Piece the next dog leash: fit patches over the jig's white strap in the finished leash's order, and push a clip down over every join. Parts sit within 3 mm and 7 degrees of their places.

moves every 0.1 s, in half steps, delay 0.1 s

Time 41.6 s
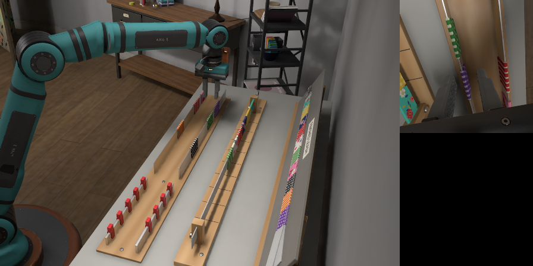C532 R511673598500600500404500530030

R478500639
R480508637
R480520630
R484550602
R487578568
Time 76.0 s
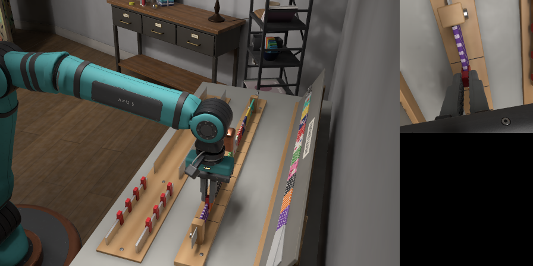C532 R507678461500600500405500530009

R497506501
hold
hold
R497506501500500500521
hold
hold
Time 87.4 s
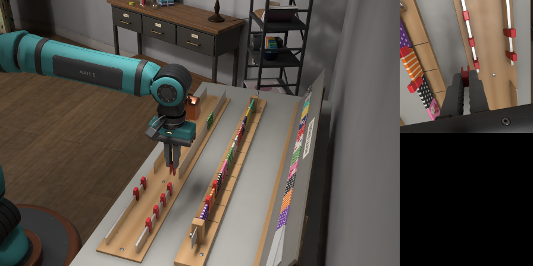C532 R486665481499600500405500530009

R622500544
R619506544
R600518537
R574530529
R542530516
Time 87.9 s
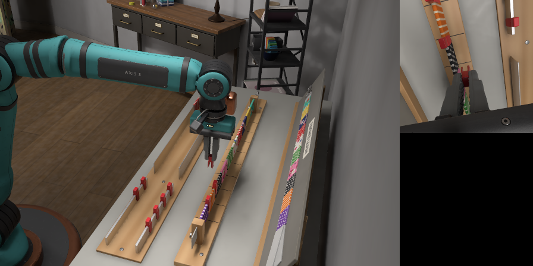C532 R511666491499600500405499530009

R519518508
R503506502
hold
hold
hold
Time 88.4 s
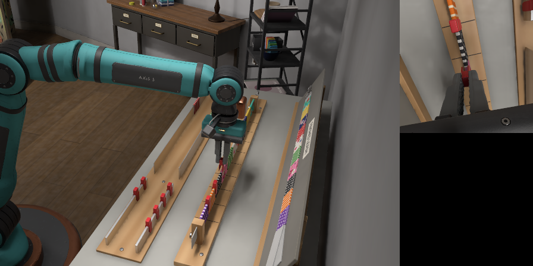C532 R517670493500600500405500530009

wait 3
R497496498
hold
hold
R497504501
R497514501
R497528501
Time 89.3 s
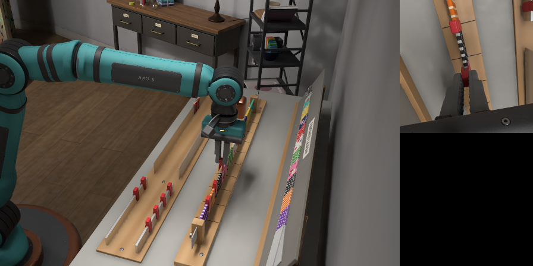C532 R517670493500600500405500530009

R497536501
R497536501
R497528501
R498516499
hold
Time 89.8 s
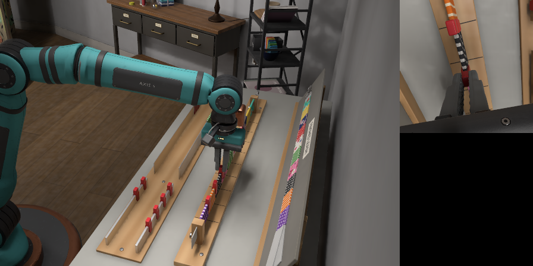C532 R517677493500600500405500530009

hold
R497504498500500500521
hold
hold
hold
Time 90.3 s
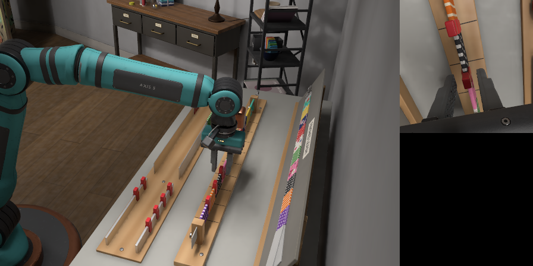C532 R517679493500600500405500530030

R497492501
R497470501
R488446500
R455434492
R413442484
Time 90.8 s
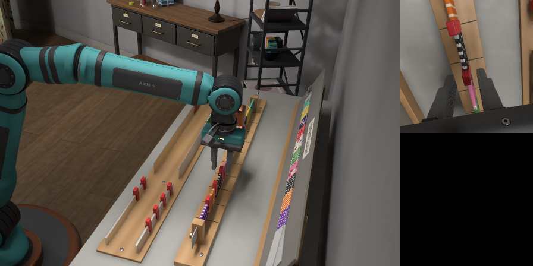C532 R517675493500600500404500530030

R378462478
R361478476
R359490475
R357496474
R357498474
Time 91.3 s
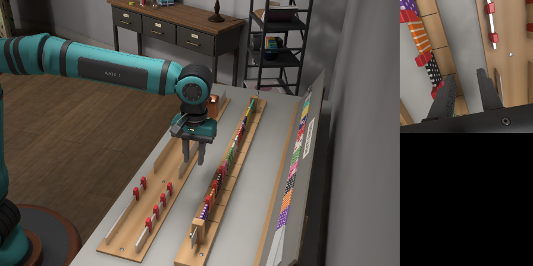C532 R494668488501600500405500530030

R357502474
R361516476
R371536478
R399568482
R434592488
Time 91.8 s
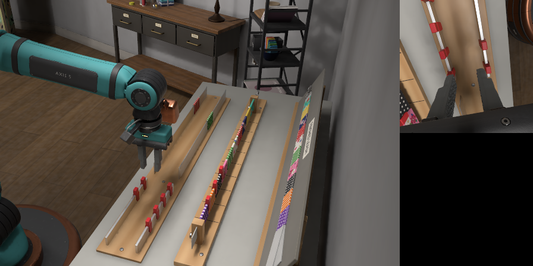C532 R466670482501600500404501530030

R466594494
R487578498
R496544499
R497520501
hold
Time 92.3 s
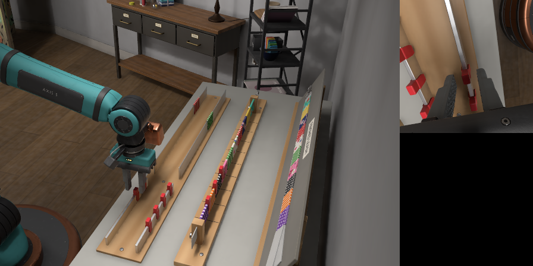C532 R458687480500600500404500530030

hold
hold
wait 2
R500498500500500500477
hold
hold
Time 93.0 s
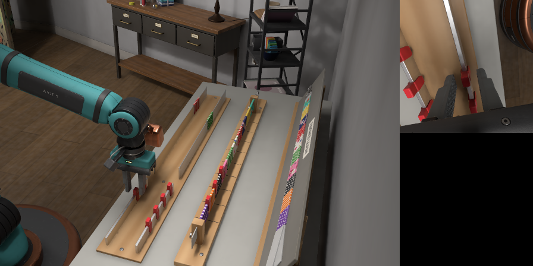C532 R458688480500600500405500530024

R497498501
R497494501
R497472501500500500497
R497444501
R502410501
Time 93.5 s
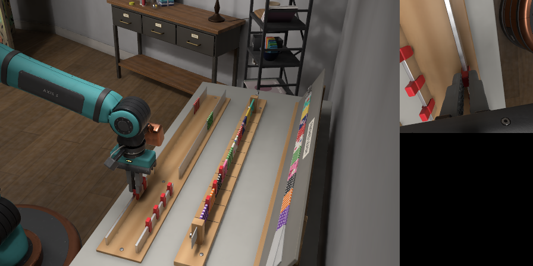C532 R458686480500600500404500530009

R511390505
R541394517
R571412530
R601446542
R617472551
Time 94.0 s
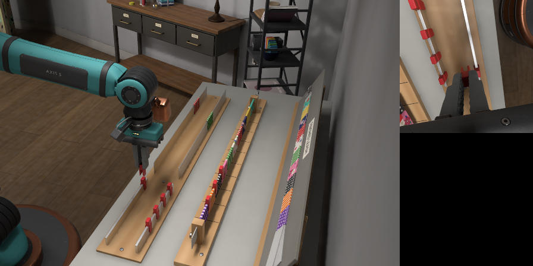C532 R465666483500600500404500530009

R624490555
R624496555
R625498553
R625498553
R625498553
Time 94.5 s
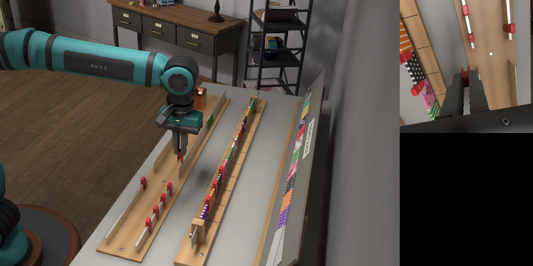C532 R491664495499600500405500530009

R624500552
R619504552
R614512548
R590524537
R562532526
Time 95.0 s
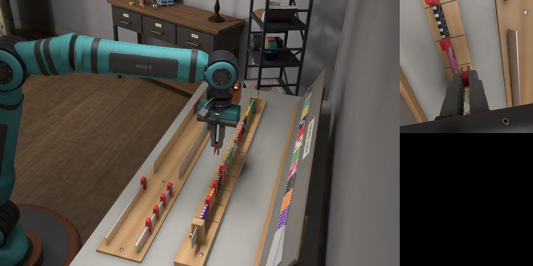C532 R516666507499600500405499530009

R530526512
hold
hold
hold
hold
R497506501
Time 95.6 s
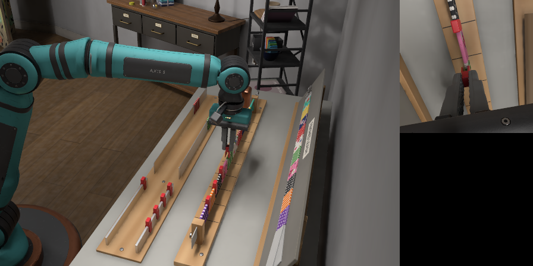C532 R522670509500600500405500530009

R497514501
R497528501
R497534501
R496536499
R496530499
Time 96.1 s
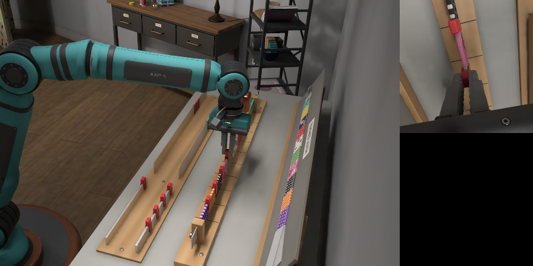C532 R522675509500600500405500530009

R496518499
hold
hold
R498504499500500500521
hold
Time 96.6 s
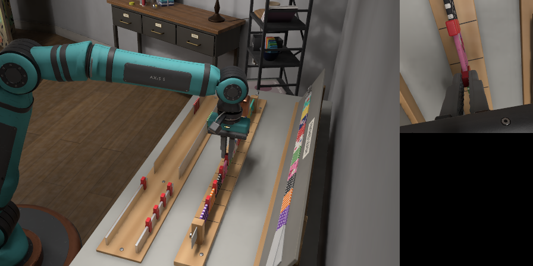C532 R522677509500600500405500530009

hold
hold
R496490499
R496470499
R487446498
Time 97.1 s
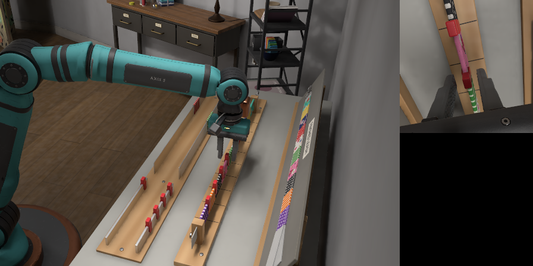C532 R522678509500600500405500530030

R452436490
R412442478500500500500
R377462469
R360478466
R357492464
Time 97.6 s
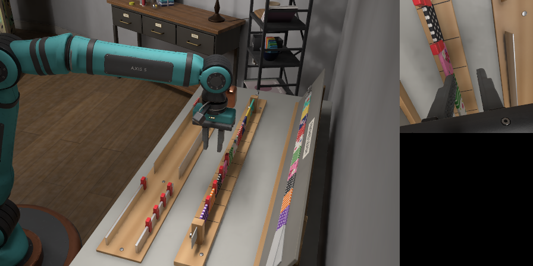C532 R508668505500600500404500530030

R355496465
R354498464
R355500465
R358514465
R369532467
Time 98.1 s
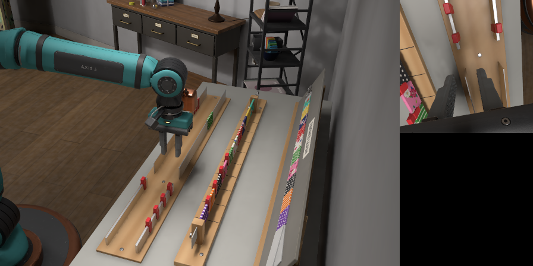C532 R479668497500600500404500530030

R398566474
R430592483
R465596491
R483580496
R493548500
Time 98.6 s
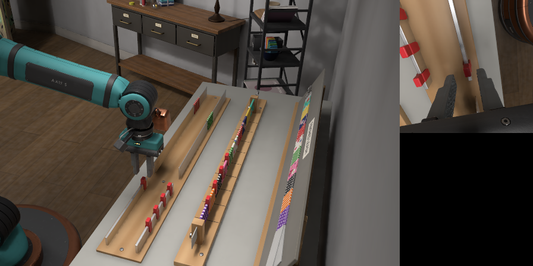C532 R462683492500600500404500530030

hold
hold
hold
R500498500500500500477
hold
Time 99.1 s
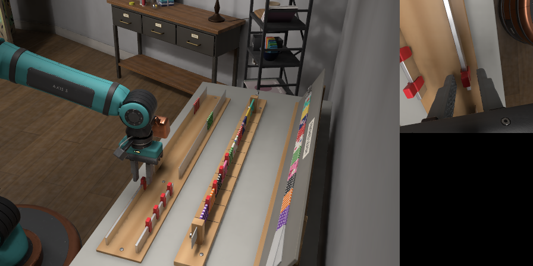C532 R461688492500600500405500530030

hold
hold
R497492501
R497470501500500500497
R497442501
R503408502
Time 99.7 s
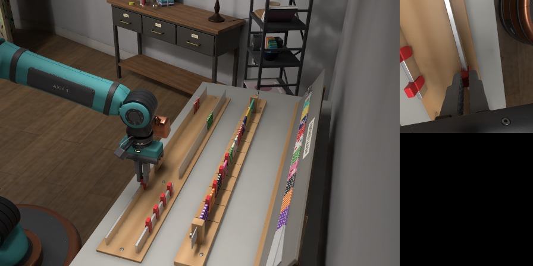C532 R462687492500600500405500530009

R513388506
R543392521
R576414538
R605450552
R620476557
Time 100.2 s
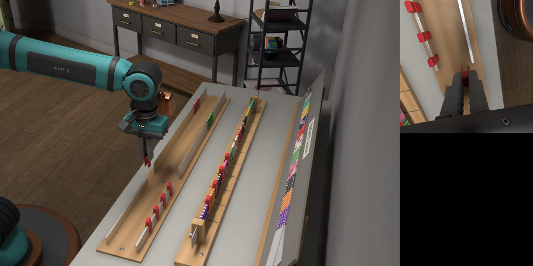C532 R467667495500600500404500530009

R625492560
R625498560
R625498560
R625498560
R625498560
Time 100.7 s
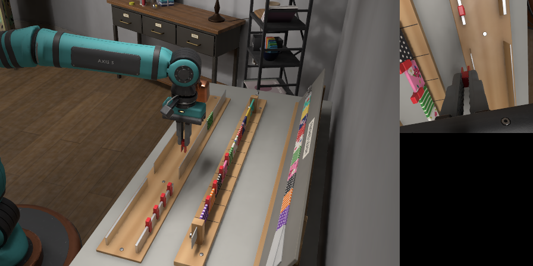C532 R493665508499600500405499530009

R624500559
R622504558
R616510557
R593522544
R563532532
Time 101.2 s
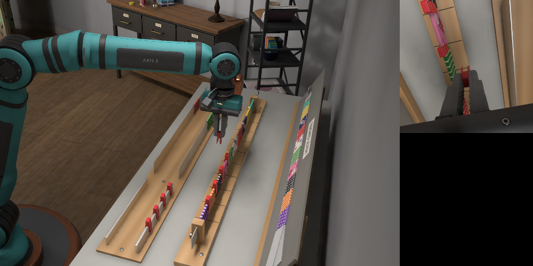C532 R519665521499600500405499530009

R531526515
hold
hold
hold
R497506501
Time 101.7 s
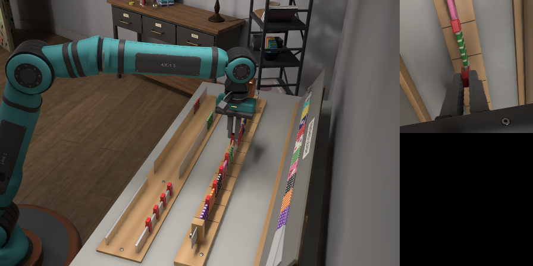C532 R527670525500600500405500530009

R497514501
R497528501
R498536499
R498536499
R498530499
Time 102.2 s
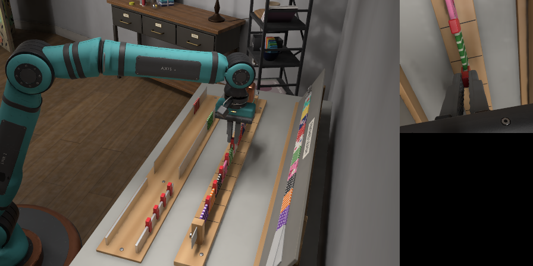C532 R527675526500600500405500530009

R497516501
hold
hold
R497504501500500500521
hold
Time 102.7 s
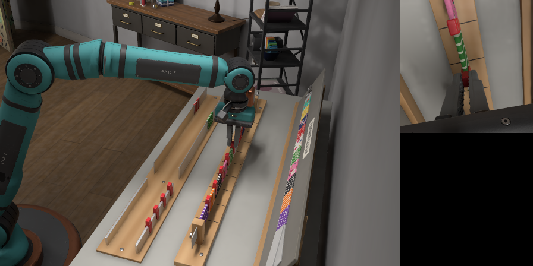C532 R527678526500600500405500530011

hold
hold
R496492499
R497470498
R493446493
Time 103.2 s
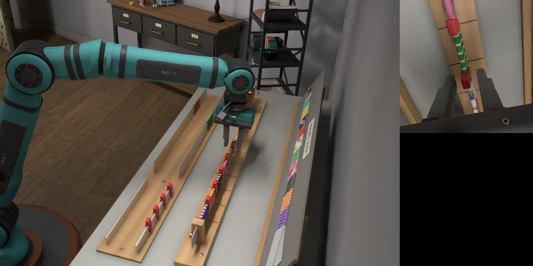C532 R527678526500600500405500530030

R471434467
R445442435
R422460408
R411478394
R408490392
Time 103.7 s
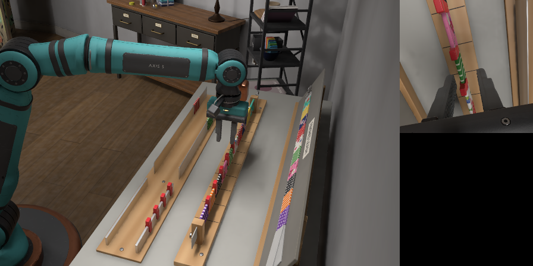C532 R519668515500600500405500530030

R409496390
R408496392
R409498390
R408498389
R408498389
